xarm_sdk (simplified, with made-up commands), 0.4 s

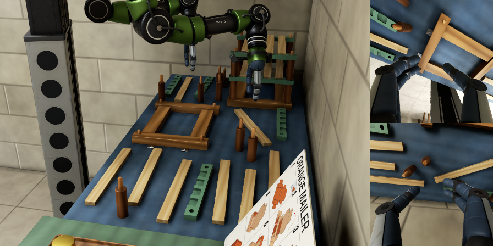R 528 -183 206, 0 0 -100, 16 99 0, 44, tips 0 -31 145, 12 30 146, -12 30 146. L 378 161 203, 0 0 -100, 0 -100 0, 43, tips 0 31 146, 12 -30 147, -12 -30 147. Base. Camera 110 -1392 688, 14 89 -43, 99 -15 0
right.set_servo_cartesian([527.8, -183.3, 206.4, 179.9, -0.1, 170.8])
right.set_gripper_position(294)
right.move_thumb(0.0, -30.9, 145.2)
right.move_index(11.5, 29.8, 146.3)
right.move_middle(-11.5, 29.8, 146.3)
left.set_servo_cartesian([378.3, 161.3, 203.2, -179.8, 0.0, -0.1])
left.set_gripper_position(293)
left.move_thumb(0.0, 30.7, 145.5)
left.move_index(11.5, -29.8, 146.8)
left.move_middle(-11.5, -29.8, 146.8)
base.move(0.0, 0.0, 0.0)

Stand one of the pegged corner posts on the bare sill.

right.set_servo_cartesian([526.6, -184.0, 206.9, 179.9, 0.1, 170.8])
right.set_gripper_position(295)
right.move_thumb(0.0, -31.2, 145.3)
right.move_index(11.5, 29.9, 146.2)
right.move_middle(-11.5, 30.0, 146.2)
left.set_servo_cartesian([377.0, 160.7, 203.8, -179.9, -0.2, -0.1])
left.move_thumb(0.0, 31.0, 145.6)
left.move_index(11.5, -29.6, 146.9)
left.move_middle(-11.5, -29.6, 146.9)
base.move(44.2, 0.9, -5.3)
